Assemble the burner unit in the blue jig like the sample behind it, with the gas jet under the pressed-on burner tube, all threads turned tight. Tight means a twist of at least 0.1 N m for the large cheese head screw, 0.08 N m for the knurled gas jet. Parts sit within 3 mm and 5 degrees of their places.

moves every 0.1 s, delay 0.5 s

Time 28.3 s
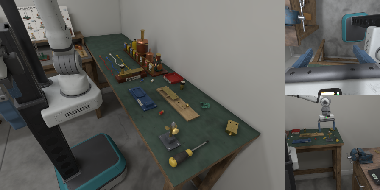C538 R433559311500600500441500581110e416481400

hold
B501500495
B502500482
B503500463
B505500444
R499500499 B507500426
R499500500 B508501414
B508502408
B507503407
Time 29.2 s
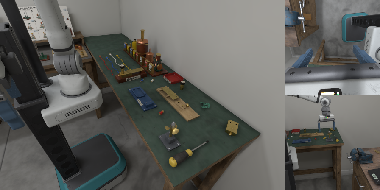C538 R431559311500600500443500582110e416481400

B506504413
B504505425
B503506444
hold
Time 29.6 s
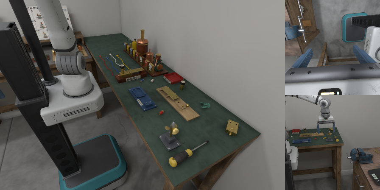C538 R419559308500600500455500589110e417481399

hold
R500500500
R502500500
hold
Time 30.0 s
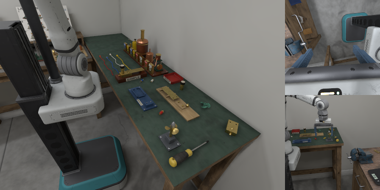C538 R405559307500600500470500595110e418481397

hold
hold
hold
R507502502500501500460 B500500500
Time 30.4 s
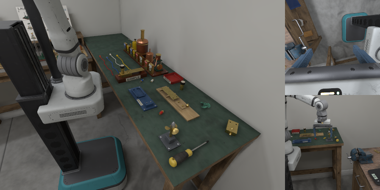C538 R401559307500600500473500596110e418481396

R516504505501503501460
R531507510502507502460
R543511514504510502468
R553514517505512503500
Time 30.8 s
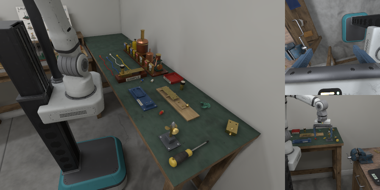C538 R402559307500600500474500596110e418481396

R559515519505515504500
R562516520505517504500
R562516521506518504500
R562516520507519504500
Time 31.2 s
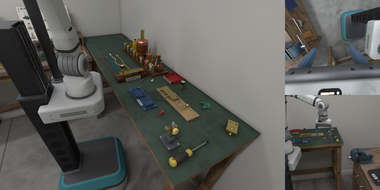C538 R411562309498600502481498598085e420481397

R562516520507520504500
R562515520507521504500
R562515521507521504500
R563516521508522505500
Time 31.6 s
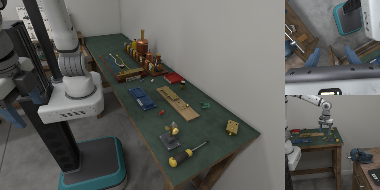C538 R436568317494599511504490599066e423481398

R564516521508523505500
R564516521508523505500
R563515521508523505500
R563515520508524505500
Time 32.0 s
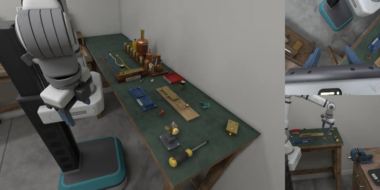C538 R463575325492597523534481592066e431483391

R564515520508524504500
R565515520509524504500
R565515520509524505500
R564516520508524505500
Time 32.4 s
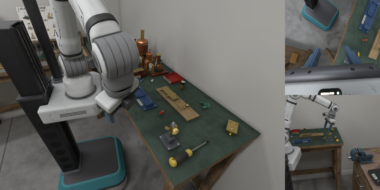C538 R490582334493593536563476574066e443487382

R564515520508524505500
R565514519508523504500
R565515518507522504500
R565516518507522504500
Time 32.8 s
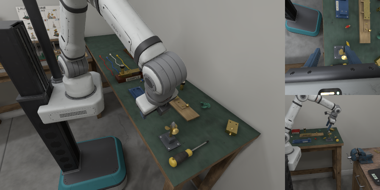C538 R517588342501588548586475544066e457495375

R565515519507522504500
R565515518507521504500
R565515518507520504500
R565516517507519504500
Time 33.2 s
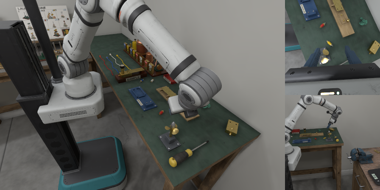C538 R544594350511582556597480510066e472505371

R564517517506518503500
R561520516505517503500
R556522515505515502500
R543525511504512501500
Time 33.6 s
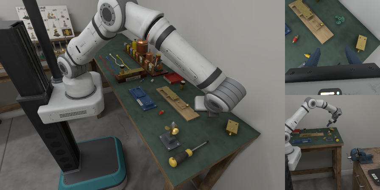C538 R572601358523578559597488478066e486517370

R529525506502509501500
R514520502501505500500
R505515499
hold
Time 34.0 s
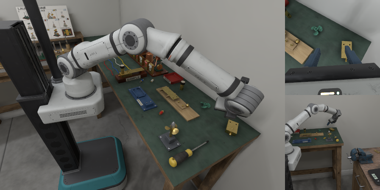C538 R598609365532575558589497454066e500534372

R500502499
hold
hold
R502499496
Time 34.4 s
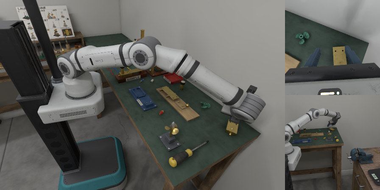C538 R609619368537573557584501445066e507548373

R504498493
R506499491500501500500
R506499491
R504499494
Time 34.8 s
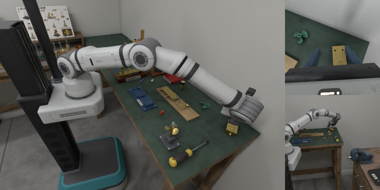C538 R609620368537573557584500445066e507549373

R503500496
hold
hold
hold
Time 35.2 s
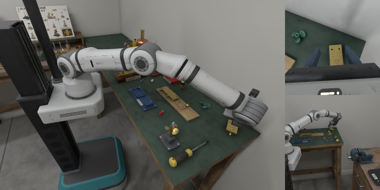C538 R611619365538573557583500445066e508553371

hold
hold
R500507500
R500516500
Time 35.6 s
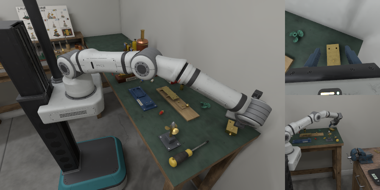C538 R612619363538573557583500444066e509557370

R500522500
R500521500
R499517500
R500511500
R500505500
hold
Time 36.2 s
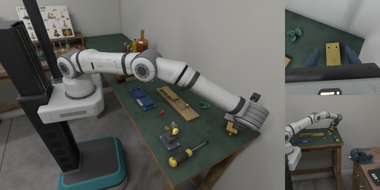C538 R612624363538573557583500444066e509559370

hold
R500500500500500500460
R500500500500500500460
R499500500500500500460
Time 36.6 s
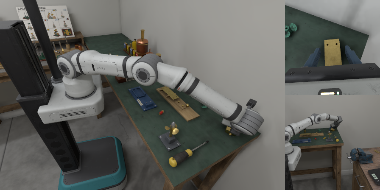C538 R612630363538573557583500444066e510562370

R499499500500500500460
R500499500500500500460
R500500500500500500490
R500500500500500500490
R500500500500500500490
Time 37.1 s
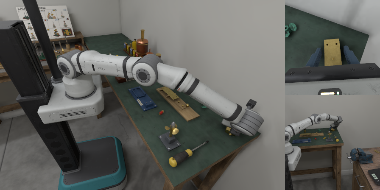C538 R612630363538573557583500444056e510563370

hold
hold
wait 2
R500493500
R499483501499499499500
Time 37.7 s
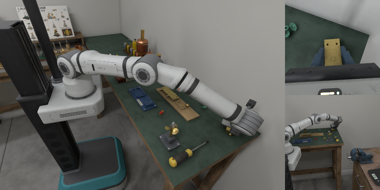C538 R612630363538573557583500444043e510563370

R493466504493494498500
R483454507487488497500
R469457514482482499500
R457469521480477501500
R449481526479471503500
R445490527478467504500
R446496526479464504500
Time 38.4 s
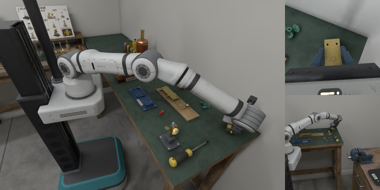C538 R611625364536575555585497448043e509556371

R449498525480462504500
R452498523481460505500
R454498522482459505500
R455498521484458506500
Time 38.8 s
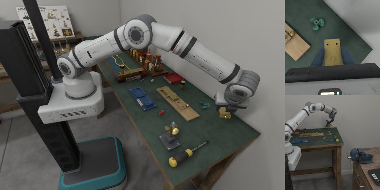C538 R595612373520589541597487481043e502529382

R457497520485458507500
R459497520485457507500
R461497520486456508500
R461497520487456510500
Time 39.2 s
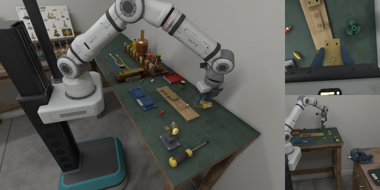C538 R573611384497599516593496538043e494513395

R462497519488456511500
R463496520489455511500
R464496521489455512500
R464496521489456513500
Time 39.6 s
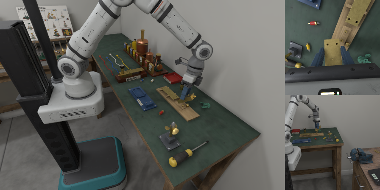C538 R555611393487598488553518583043e485503408

R465497521489456513500
R465497522489456513500
R465498523489456514500
R464500524489457514500
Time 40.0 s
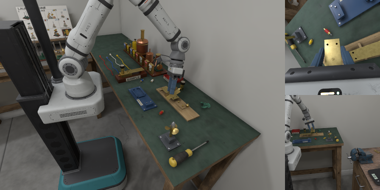C538 R539611401489592462487537592043e475496418

R464503525489457514500
R465508524488458516500
R468514522487461516500
R476521517488468515500
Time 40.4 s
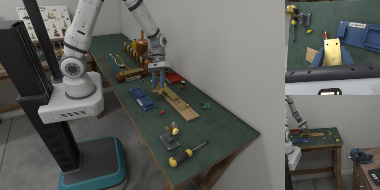C538 R524610411504583445428541556043e464490427

R484523510489477514500
R492519504493488510500
R497513502496495505500
R499506500
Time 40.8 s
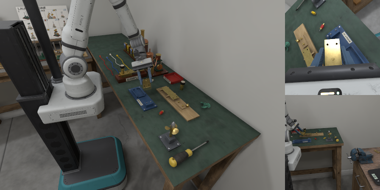C538 R508612421525577441404525492043e454487433

hold
R500498500
hold
hold
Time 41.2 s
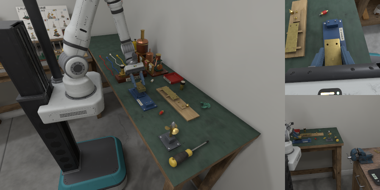C538 R501621426531574440410502456043e458491442

hold
R498501499499500500500
R497504498
R498507499
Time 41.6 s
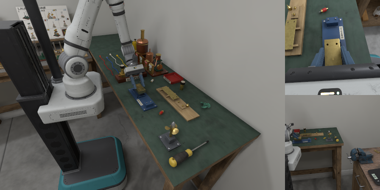C538 R501623426531573440411500455043e459492444

R498508499
R499508500
R499507500
R500505500
R500503500
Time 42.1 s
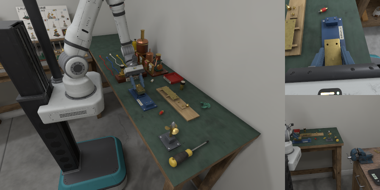C538 R500624426531573439411500455043e460493445

hold
hold
R500499501500500500500
hold
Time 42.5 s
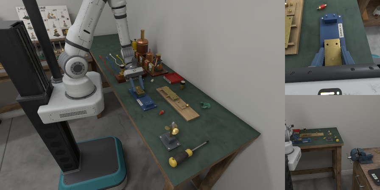C538 R500628426531573439411500455043e464495447

hold
hold
hold
hold
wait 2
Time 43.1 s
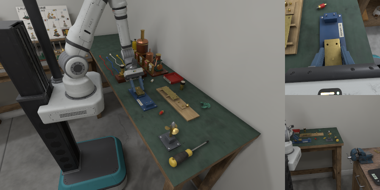C538 R500628426531573439411499455043e464496448

R500499500500500500514
R500500500
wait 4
R500496500
R502490500
R512483500501500500500
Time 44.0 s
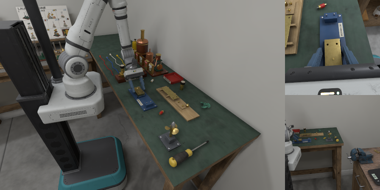C538 R500628426531573439411499455057e464496448

R526479500501500500503
R542484501502501501500
R554491503503502502500
R559496503504503502500
R559499503504502501500
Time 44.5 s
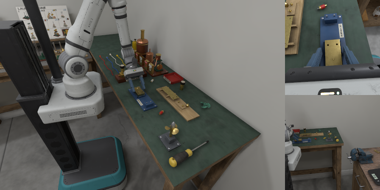C538 R500627426531573439411499455057e463494446

R555500503503502501500
R548501503503501501500
R536502503502501501500
R524503502
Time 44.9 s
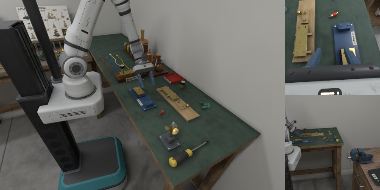C538 R517620426529575441410499456060e464493440

R512505501
R504506500
R500504500
hold
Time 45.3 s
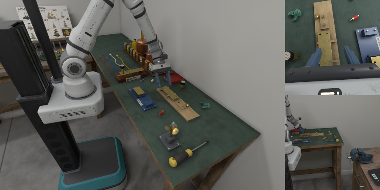C538 R540620427525579444409499459060e476499438

hold
hold
R498505499501497500500
R497511497501495499500
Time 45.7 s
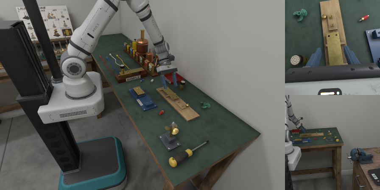C538 R547622427524579444409499460060e480502438

R497514497500496499500
R498515499500498500500
R499513500
R499508500
R500503500
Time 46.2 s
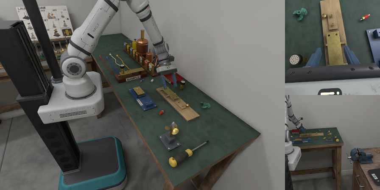C538 R547623427525580445409500458060e480503438

hold
hold
R500500500500500500460
R499500500500500500460
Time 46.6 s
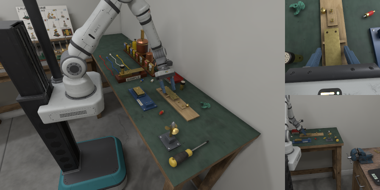C538 R546629427527580446411500455060e483505439

R500500500500500500460
R500500500500500500460
R500500500500500500460
R499500500500500500490
R499500500500500500490
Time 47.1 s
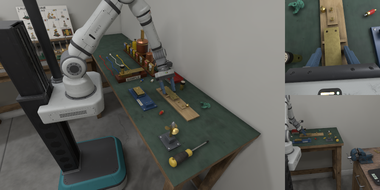C538 R546630427528580446411500455060e483505439

R500500500500500500490
hold
hold
hold
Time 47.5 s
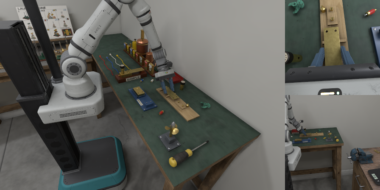C538 R546630427528580446411500455043e483505439

hold
R500493500
R497484498
R484473493
R468468487
R452476480
R443488476
R441499475
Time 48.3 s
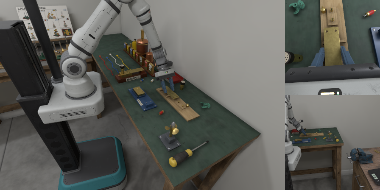C538 R546629427528580446411500454043e483505439

R444505477
R458510482
R474513489
R488513495
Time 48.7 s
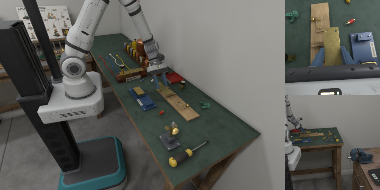C538 R530618421528580447411501454043e470494434

R496510498
R499505499
R500502500
hold
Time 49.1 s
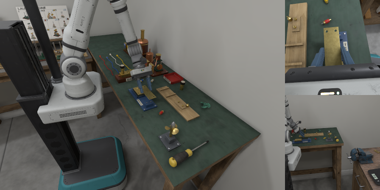C538 R509621412528580447411501454043e459488430

hold
R500501501
R499503502
R499506502500499499500
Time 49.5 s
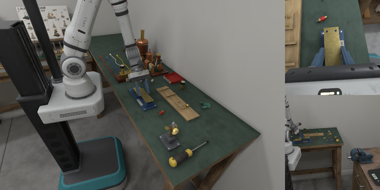C538 R507624411527580446411500455043e462490431

R500507501
R500506500
R500505500
R500504500
R500504501
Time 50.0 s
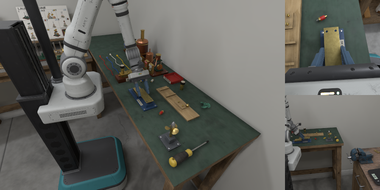C538 R507625412527580446411500455043e463490432

hold
hold
R500500500500500500500
hold
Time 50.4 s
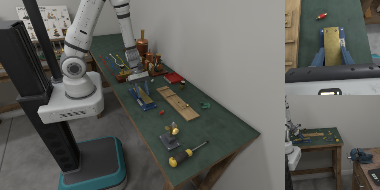C538 R507627412529579446411501454043e466492433

hold
hold
R500500500500500500512
hold
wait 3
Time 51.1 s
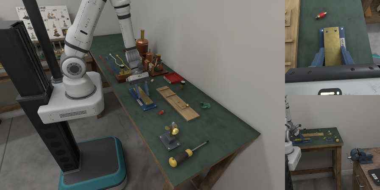C538 R507628412528580446411501454043e466492433

hold
R500493500
R500484500
R499467500
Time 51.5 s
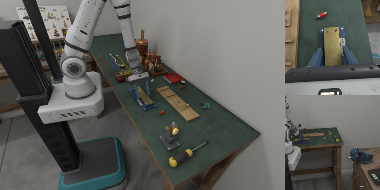C538 R507628412528580446411501454055e467492433

R500452500500500500466
R505442498500501500500
R513440496502504500500
R529450494507514499500
R543464491511526497500
R553481490515534496500
